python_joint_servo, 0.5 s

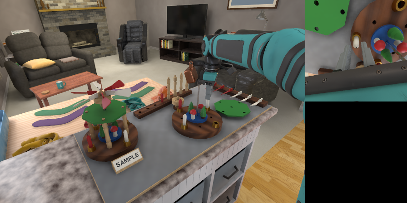R joints 42 2 96 0 82 -62, 519 -414 980, 0 0 -100, -34 94 0, 25. Camera 177 256 1350, 64 -60 -48, -70 -71 -5
arm.servo_j([0.735, 0.032, 1.670, 0.000, 1.435, -1.086])
arm.gripper.move(0.025)

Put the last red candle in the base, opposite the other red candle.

arm.servo_j([0.582, 0.152, 1.428, -0.001, 1.558, -1.368])
arm.gripper.move(0.028)
